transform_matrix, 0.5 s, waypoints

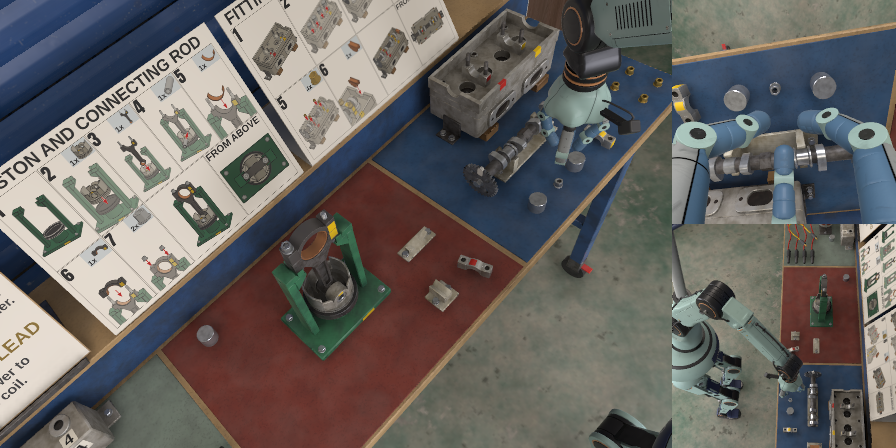R 426 -250 120, 0 0 -100, 63 77 0, 27, tips 0 -22 147, 19 10 147, -19 11 147. Base. Camera 188 358 863, 48 -28 -83, -70 -70 -17
matrix: -0.775 0.632 -0.004 0.426 0.632 0.775 0.005 -0.250 0.007 0.001 -1.000 0.120; gripper: 0.027; thumb: 0.000 -0.022 0.147; index: 0.019 0.010 0.147; middle: -0.019 0.011 0.147
base: 0.000 0.000 0.000

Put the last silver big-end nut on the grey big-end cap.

matrix: -0.815 0.579 -0.002 0.423 0.579 0.815 -0.007 -0.264 -0.003 -0.007 -1.000 0.040; index: 0.019 0.010 0.146; middle: -0.018 0.011 0.146
